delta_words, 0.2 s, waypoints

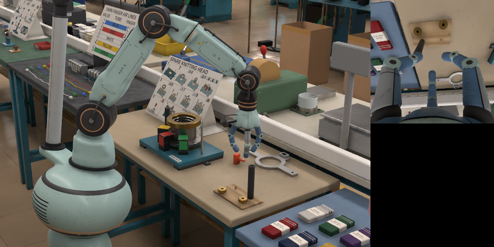R 199 765 1769, -1 100 2, 1 -2 100, 46, tips 0 -31 146, 27 16 147, -27 16 146. Base. Camera 937, 0 35 94, 100 0 0

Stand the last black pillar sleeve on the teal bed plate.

R right 17 down 12 near 29 tipaway 0 open 1t500500500i500500500m500500500
